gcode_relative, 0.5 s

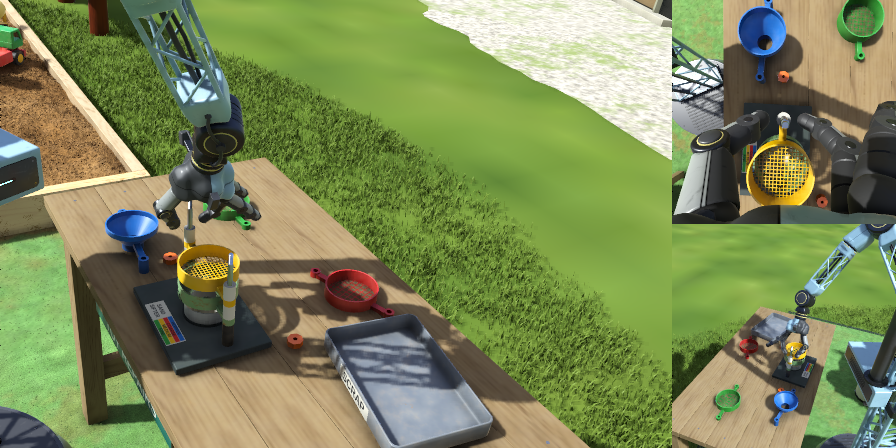R 309 448 942, -39 19 -90, 44 90 0, 38, tips 0 -32 176, 30 121 160, 0 29 178, -30 125 157. Base. Camera 1096 -392 1652, -41 75 -52, 83 54 12

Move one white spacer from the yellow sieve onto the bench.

G91 G1 X-0.3 Y0.0 Z-21.1 A0.0 B0.0 C0.0 S15.5
M100 (thumb) 0.0 6.9 -0.5
M100 (index) 0.0 -0.9 1.0
M100 (middle) 0.0 -9.3 -0.9
M100 (ring) 0.0 -1.1 0.9
